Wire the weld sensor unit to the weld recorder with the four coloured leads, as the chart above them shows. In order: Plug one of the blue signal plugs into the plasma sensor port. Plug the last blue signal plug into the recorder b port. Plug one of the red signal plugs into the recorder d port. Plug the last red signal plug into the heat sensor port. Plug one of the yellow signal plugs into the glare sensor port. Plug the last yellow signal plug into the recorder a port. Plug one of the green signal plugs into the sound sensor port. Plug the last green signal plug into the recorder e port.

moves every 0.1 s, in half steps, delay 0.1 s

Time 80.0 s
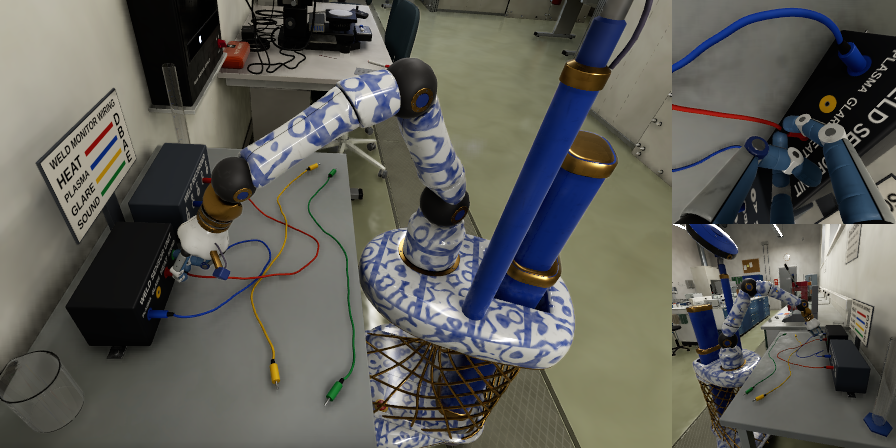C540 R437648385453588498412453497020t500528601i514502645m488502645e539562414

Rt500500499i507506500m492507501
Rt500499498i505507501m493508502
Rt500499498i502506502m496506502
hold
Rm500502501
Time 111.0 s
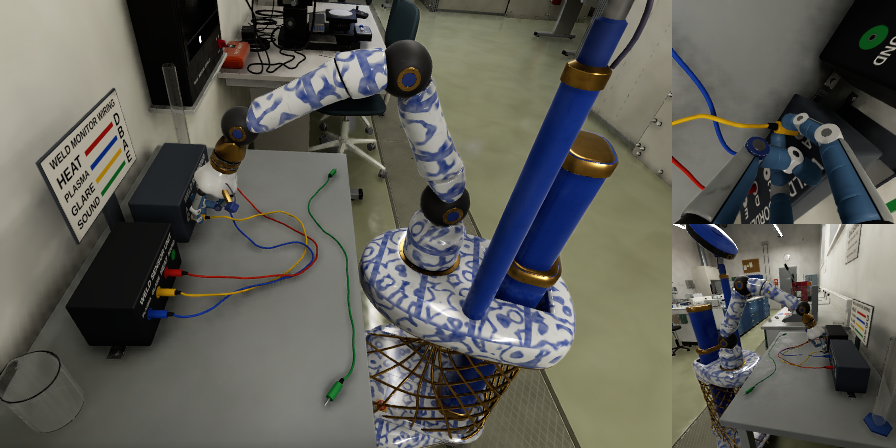C540 R433647427456590498410456497019t500528601i512498647m488498647e539559430

R494502499
hold
hold
hold
Rt500500498i507504500m493504500
hold
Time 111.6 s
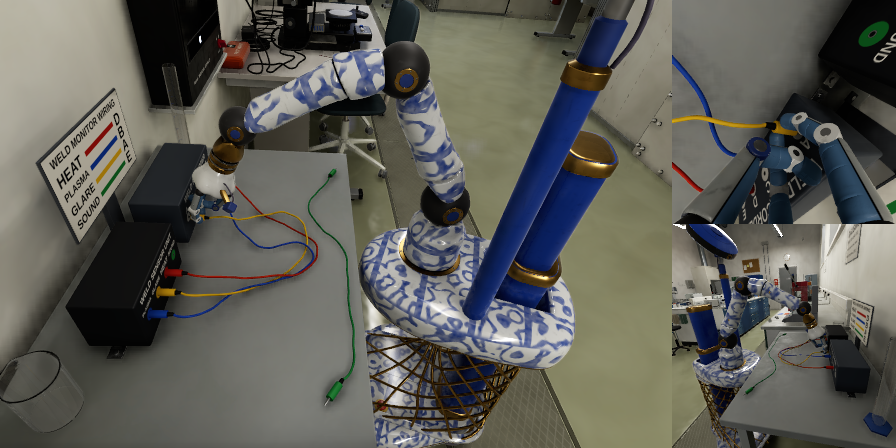C540 R432647428456590498410456497020t500528601i513497646m488497646e537560430

Ri507504500
Rt500500501i506506499m494506499
Ri505509500m495509500
Rt500500502i502509501m497509501
Rt500500502i500507501m499507501
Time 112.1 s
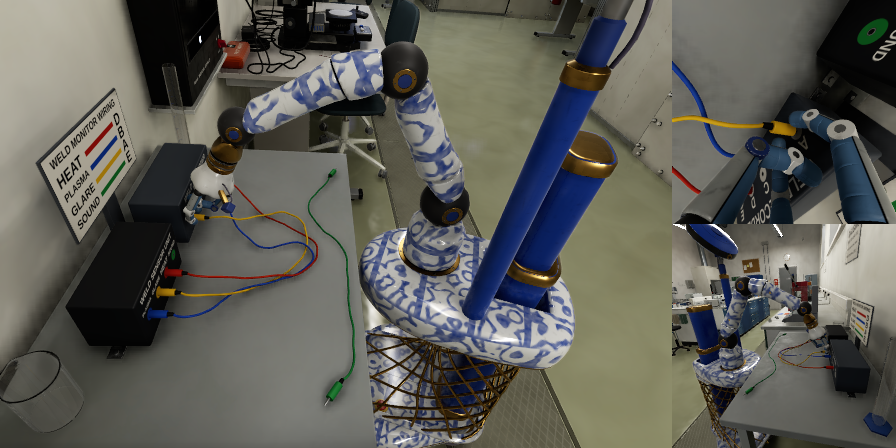C540 R431647428456590498410456497031t500528601i521506646m480506646e537560430

Rm501504501
Ri499502500
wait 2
R514504499500500502500
R526506499501500504500
R533508500
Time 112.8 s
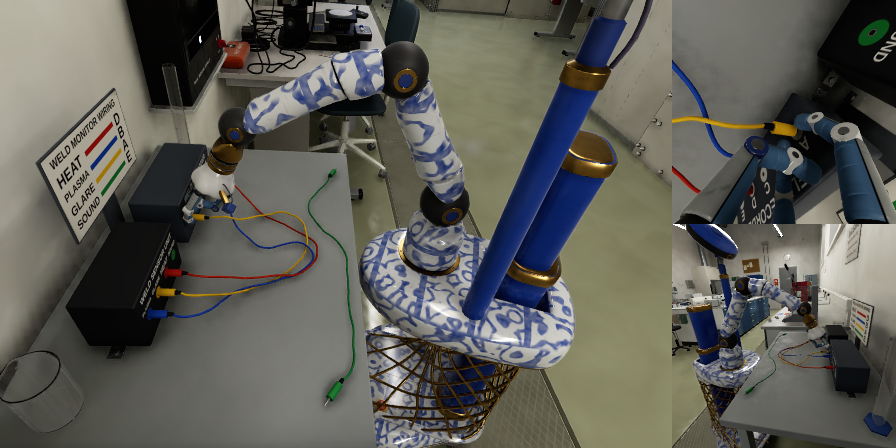C540 R432648428455589498411455497033t500528602i520511647m480511647e538560430

R530508498499500504500
R518506499
R508500500500500500500
hold
hold
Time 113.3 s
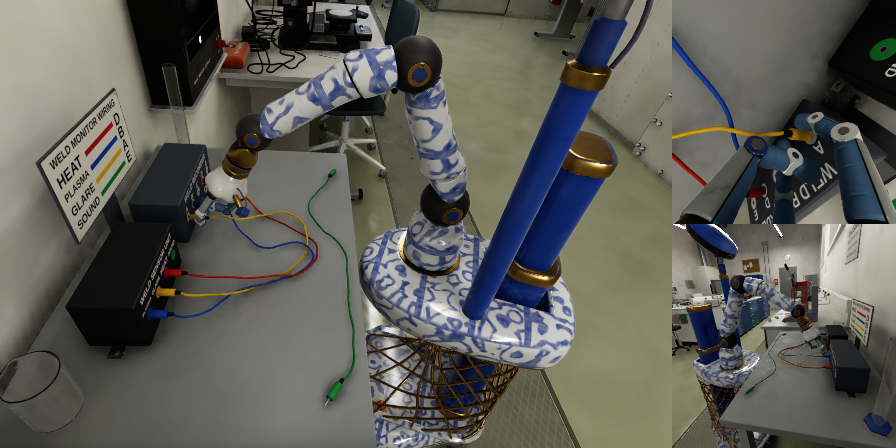C540 R437649428453588498412453497033t500528602i520511647m480511647e543557430

Ri493496501m508496500
Ri491495499m509495499
Ri490495499m510495499
Ri489494496m511494497
Ri489494496m511494496
